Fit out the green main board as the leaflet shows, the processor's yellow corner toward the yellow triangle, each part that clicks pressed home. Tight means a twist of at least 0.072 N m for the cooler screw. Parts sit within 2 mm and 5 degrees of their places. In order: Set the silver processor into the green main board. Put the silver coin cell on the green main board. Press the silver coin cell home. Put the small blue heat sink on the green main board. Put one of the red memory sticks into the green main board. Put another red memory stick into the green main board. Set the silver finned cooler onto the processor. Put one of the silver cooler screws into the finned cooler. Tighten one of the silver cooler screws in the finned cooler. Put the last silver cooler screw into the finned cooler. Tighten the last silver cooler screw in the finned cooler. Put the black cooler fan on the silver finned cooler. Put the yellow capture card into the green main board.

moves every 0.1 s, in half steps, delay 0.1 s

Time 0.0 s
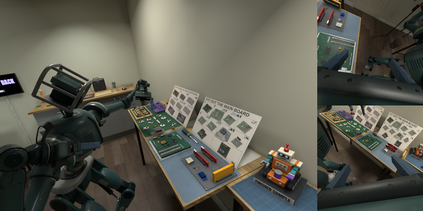C521 R425583367551548571585461465110e383627305 L463595481501561421406473478110e414608558

hold
R500496500 L500496500
R500482500e500482500 L500484500e500482500
R500466500e499468502 L500466500e498464499
R500454500e500456500 L500454500e500454500
R500448500e499446496 L500448500e505454497
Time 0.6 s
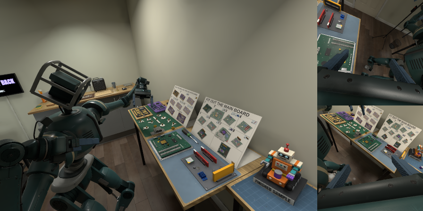C521 R425577367551548571585461465110e383623305 L463589481501561421406473478110e414604558

R500448500e500446494 L500448500e505454497
R500456500e501456498 L500456500e502458499
R500462500e500462500 L500462500e500460500
R500464500e499466502 L500464500e500462500
R500464500e499466502 L500464500e498462501
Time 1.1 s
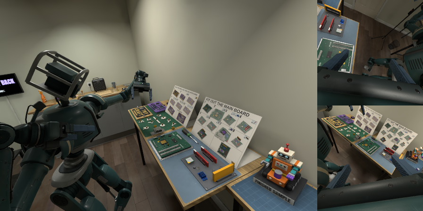C521 R425565367551548571585461465110e383609304 L463577481501561421406473478110e415592557

R500470500e501472504 L500470500e495462503
R500484500e502486507 L500484500e493476502
hold
hold
hold
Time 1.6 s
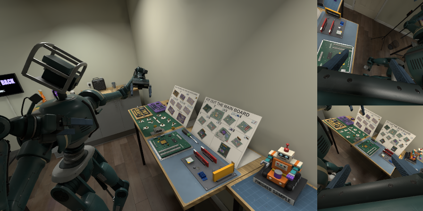C521 R425560367551548571585461465110e384604305 L463572481501561421406473478110e414584558

hold
L500498500
B504497505
B513492516
B524485531
B534479544
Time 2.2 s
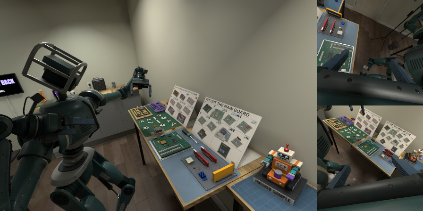C521 R430559367549548573586461468110e395604303 L465571482503561421407473475110e413584557

B543474554
B548471560
B550470562
B549472561
B545474556
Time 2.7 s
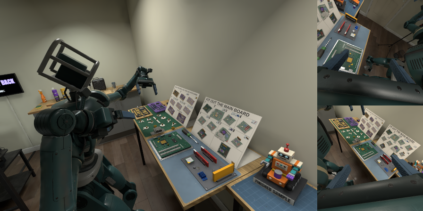C521 R464560368534548581591461485110e438604298 L476572488518561423413473458110e411585551

B537478548
B528483537
B517489523
hold
hold
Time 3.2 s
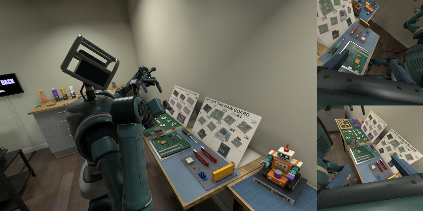C521 R492560375520548585592461500110e477604301 L485572495530561427421473444110e410585547

hold
hold
hold
hold
hold
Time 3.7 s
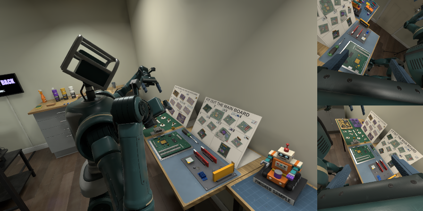C521 R492560375520548585592461500110e477604301 L484572495531561427421473445110e410585547

R524510494501504502500 L508514479505486504500
R550522491503508503500 L516528459512472508500
R568530494505512505500 L518534449514466510500
R576536502505514505500 L519534447514466510500
R582546518506516508500 L519534445514466508500
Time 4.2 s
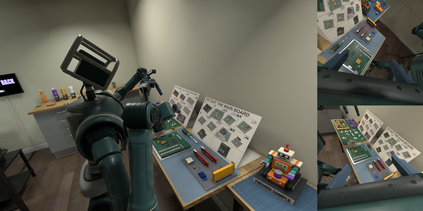C521 R501564373524547585593463494110e476609303 L487577487539568437433474430110e410584547

R584552534508518508500 L520534443514466508500
R578554547508520508500 L518534443512466510500
R572554553506520508500 L516534442512466510500
R566556560506520508500 L515534446514466510500
R561556565508522508500 L516532450514466510500
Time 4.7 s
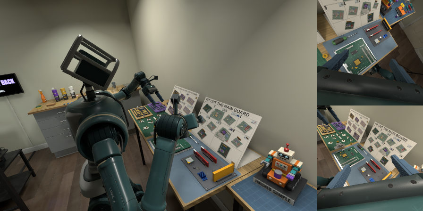C521 R523578383534544583593472477110e474615306 L492586472549578462461480410110e425582544

R554558567510522509500 L515532454514466510500
R547560569510522509500 L511530460514466510500
R541564569512526510500 L507528467514466508500
R533566567511528511500 L505528474514466508500
R511564559511528513500 L504526485514466510500e552462461
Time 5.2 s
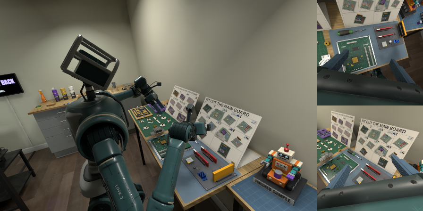C521 R538595401547542578588483456110e476619311 L495595460550586489494491401110e448577533

R490560543513530514500 L502522492512468510500e533444470
R483548524513530512500 L499512498507480504500e515458483
R489536511511526511500 L498504499e504486493
R496518505 Le501500498
R497506503501504502500 L500500500499500502500
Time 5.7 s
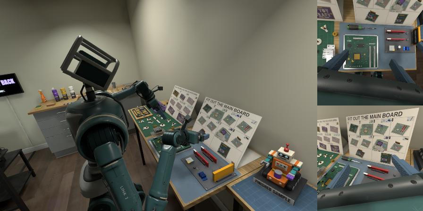C521 R537611411562541567574500433110e470634324 L496600458545589507516500401110e456568526

R500500500
L500500500
R503500497500502500500 L502504499500500500460
R522504479497508503500 L515522483501498498460e512490485
R542508460492516508500 L529544464501494498460e526488472
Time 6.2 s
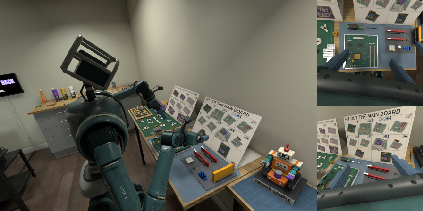C521 R538611411563541566572500431110e470634324 L497601458545589507517500401101e457567524

R554508438489524511500 L543560450501492496463
R556508424488528513500 L549570443501492496500
R542508414490530514500 L550572439501492496500
R529508409489532516500 L552572438499492496500
R532508407489532516500 L552574438499492496500
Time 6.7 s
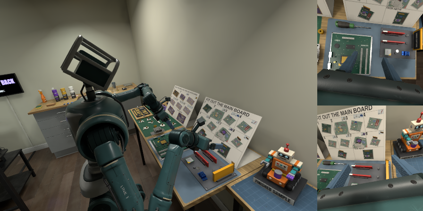C521 R550613394570553548556500417110e474630321 L507616445546588512523501403061e467572512

R544508408489530516500 L552574438502492494500
R547510411491530518500 L552576438502490494500
R544508415493532519500 L550576439501490496500
R540510422493532517500 L543570450501490496500
R536512431495532517500 L536564458500490494500
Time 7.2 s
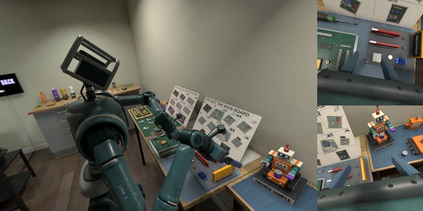C521 R562615367570569520527500404110e479622315 L523638427548586517533501405060e476585487

R529514441497532520500 L522554473
R524516451497530520500 L510542488501498498500
R516520465497530518500e524480504 L503524497
R508520477498528516500e521478500
R501514488499518510500e513484497
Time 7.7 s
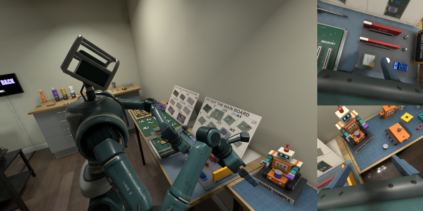C521 R568619354560580500501500400110e485618316 L527649422549585520537501407060e476590481

R499506496
R500500500
L500500500
L500502500
L502516501
L502528499498500499500
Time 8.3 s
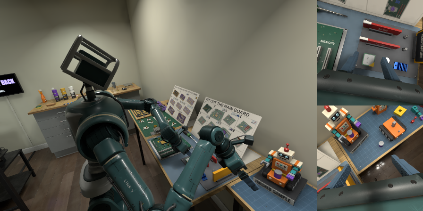C521 R568621352557582495493499400110e486616316 L527650422549585520536500407060e476591481

L502534499
L502532501
L500528500
L500522500
L500512500499500502500
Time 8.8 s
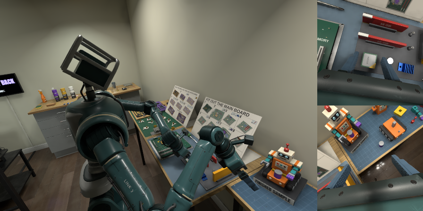C521 R568621352557582496493499400110e486616316 L528658421550585519536499407060e475594480

L500504500
hold
hold
L500500500500500500460
L500500500500500500460
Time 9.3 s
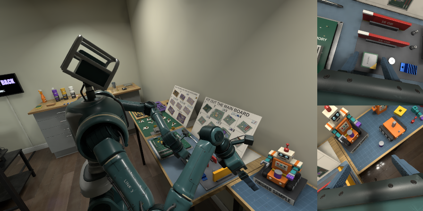C521 R568621352557582496493499400110e486616316 L528659421549585519536499407060e475595480

L500500500500500500460
L500500500500500500460
L500500500500500500460
hold
L499492502500506500500
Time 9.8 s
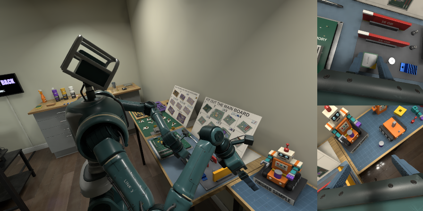C521 R568621352557582496493499400110e486616316 L528659421549585519536500407039e475595480

L497480503500516500500
L493474509500526500500
L489478516500534500500
L483484524500538500500
L477486531500538500500
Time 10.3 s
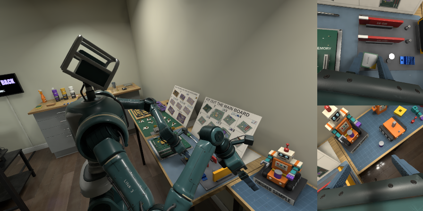C521 R568621352557582496493500400110e486616316 L525654425552585506512500401039e474591492

L473486536500538500500e480472573
L472486542500538500500e473472576
L469488545500538500500e466472578
L465490551500538500500
L460492553499538502500
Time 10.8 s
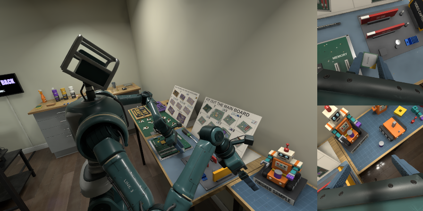C521 R568621352557582496493499400110e486616316 L518651435552585488479500402039e468585508

L460492553499538502500
L460492555500538500500
L459494557500538500500e438464566
L459496557500538500500e442460552
L460498555499538502500
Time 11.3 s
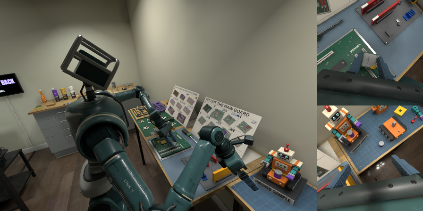C521 R568621352557582496493500400110e486616316 L507649450544585471445499416039e453577528

L460500553499538502500
L461502550502538501500
L464502546502538501500
L468504541500540500500e454492525
L471506536500540500500e459514520
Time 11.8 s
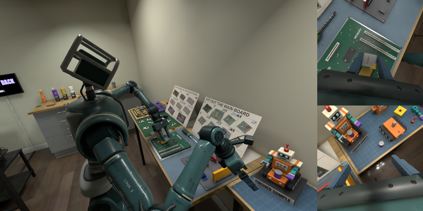C521 R568621352557582496493499400110e486616316 L496649464531585457420499440039e438568539

L473510530500540500500
L479516523500532500500
L486526515500518500500
L493524509
L497514503
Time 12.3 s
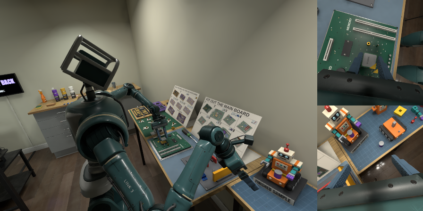C521 R568621352557582496493499400110e486616316 L491653470519584450407499463039e430572543

hold
L500500500
L500498500500502500500
hold
hold
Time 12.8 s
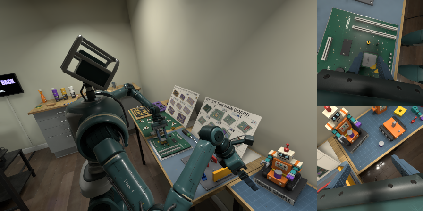C521 R568621352557582496493499400110e486616316 L491654471519585450407499464039e430573543

hold
L499506498495498488500
L500510494492498477500
L497510495493500481500
L499508498
L499508502500500500500
